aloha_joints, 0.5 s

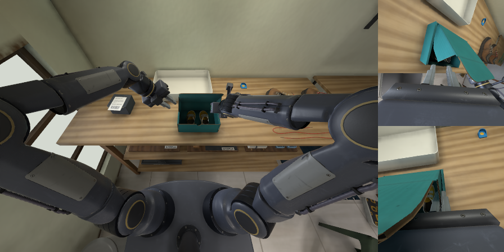R joints -35 16 -22 120 -67 22 69, 502 -163 134, 64 -1 -77, -4 -100 -2, 2. L joints -12 14 0 100 14 51 16, 470 79 208, 22 -54 -81, 17 -80 58, 27. Torso joints 406. Base. Camera 44 -1 629, 58 -1 -82, -1 -100 0
[-0.211, 0.247, -0.008, 1.748, 0.237, 0.889, 0.275, 0.25, -0.607, 0.277, -0.384, 2.089, -1.161, 0.380, 1.205, 0.02, 0.406, 0.000, 0.000, 0.000]

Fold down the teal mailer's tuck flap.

[-0.022, 0.348, 0.019, 1.634, 0.566, 1.151, 0.135, 0.25, -0.607, 0.279, -0.386, 2.088, -1.164, 0.379, 1.211, 0.00, 0.406, 0.000, 0.000, 0.000]
